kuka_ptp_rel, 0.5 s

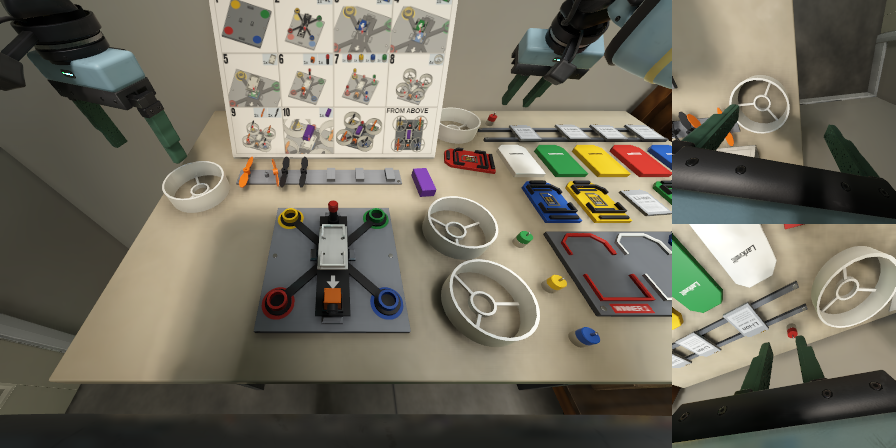R joints 135 35 -87 53 -100 82 -150, 744 -376 82, 38 -8 -92, 23 97 0, 30. L joints 149 48 -98 92 106 -99 24, 550 291 101, 0 0 -100, 34 94 0, 110. Torso joints 273. Base. Head 0 52. Camera 229 0 317, 62 0 -79, 0 -100 0

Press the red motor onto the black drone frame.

R: PTP_REL {A1 -2.55, A2 -9.93, A3 0.32, A4 -19.27, A5 -0.32, A6 -5.79, A7 -7.41}
